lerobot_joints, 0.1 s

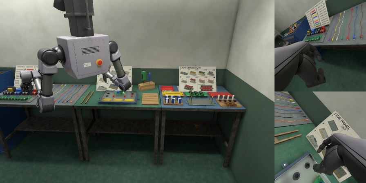R joints -10 18 124 -2 -81 31, 411 -377 968, 0 -3 -100, 92 -39 2, 21, tips 15 21 125, 23 72 126, 5 43 74, -11 40 66, -27 38 59. L joints 3 11 124 9 -90 6, 461 309 1006, 0 1 -100, -100 0 0, 9, tips 15 -29 108, 22 -63 110, 5 -44 74, -11 -40 66, -27 -38 60. Torso joints 552. Base. Camera -1115 517 1599, 69 -61 -40, -66 -75 -1
{"right_j1.pos": -10.0, "right_j2.pos": 18.3, "right_j3.pos": 124.3, "right_j4.pos": -2.1, "right_j5.pos": -81.1, "right_j6.pos": 30.9, "right_grip.pos": 22, "right_thumb_x.pos": 14.9, "right_thumb_y.pos": 21.2, "right_thumb_z.pos": 124.6, "right_index_x.pos": 22.7, "right_index_y.pos": 71.9, "right_index_z.pos": 125.8, "right_middle_x.pos": 5.0, "right_middle_y.pos": 43.1, "right_middle_z.pos": 74.0, "right_ring_x.pos": -11.3, "right_ring_y.pos": 40.1, "right_ring_z.pos": 65.8, "right_little_x.pos": -27.0, "right_little_y.pos": 37.5, "right_little_z.pos": 59.3, "left_j1.pos": 2.8, "left_j2.pos": 11.1, "left_j3.pos": 124.2, "left_j4.pos": 8.8, "left_j5.pos": -89.7, "left_j6.pos": 5.8, "left_grip.pos": 9, "left_thumb_x.pos": 15.2, "left_thumb_y.pos": -29.5, "left_thumb_z.pos": 107.9, "left_index_x.pos": 22.4, "left_index_y.pos": -63.2, "left_index_z.pos": 109.6, "left_middle_x.pos": 5.0, "left_middle_y.pos": -43.6, "left_middle_z.pos": 73.9, "left_ring_x.pos": -11.3, "left_ring_y.pos": -40.0, "left_ring_z.pos": 66.0, "left_little_x.pos": -27.1, "left_little_y.pos": -37.7, "left_little_z.pos": 59.5, "t1.pos": 552.5, "forward.pos": 0.0, "left.pos": 0.0, "turn_left.pos": 0.0}

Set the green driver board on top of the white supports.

{"right_j1.pos": -5.7, "right_j2.pos": 16.0, "right_j3.pos": 125.2, "right_j4.pos": 2.7, "right_j5.pos": -83.5, "right_j6.pos": 21.1, "right_grip.pos": 22, "right_thumb_x.pos": 15.0, "right_thumb_y.pos": 21.7, "right_thumb_z.pos": 124.5, "right_index_x.pos": 22.9, "right_index_y.pos": 72.3, "right_index_z.pos": 125.7, "right_middle_x.pos": 5.0, "right_middle_y.pos": 43.1, "right_middle_z.pos": 74.1, "right_ring_x.pos": -11.5, "right_ring_y.pos": 40.4, "right_ring_z.pos": 65.6, "right_little_x.pos": -27.6, "right_little_y.pos": 37.4, "right_little_z.pos": 58.8, "left_j1.pos": 2.8, "left_j2.pos": 11.2, "left_j3.pos": 124.2, "left_j4.pos": 9.0, "left_j5.pos": -89.7, "left_j6.pos": 5.9, "left_grip.pos": 9, "left_thumb_x.pos": 14.9, "left_thumb_y.pos": -30.0, "left_thumb_z.pos": 107.7, "left_index_x.pos": 22.2, "left_index_y.pos": -63.2, "left_index_z.pos": 109.6, "left_middle_x.pos": 5.0, "left_middle_y.pos": -43.5, "left_middle_z.pos": 73.2, "left_ring_x.pos": -11.4, "left_ring_y.pos": -40.0, "left_ring_z.pos": 65.5, "left_little_x.pos": -27.2, "left_little_y.pos": -38.0, "left_little_z.pos": 59.2, "t1.pos": 552.5, "forward.pos": 0.0, "left.pos": -0.1, "turn_left.pos": 0.0}
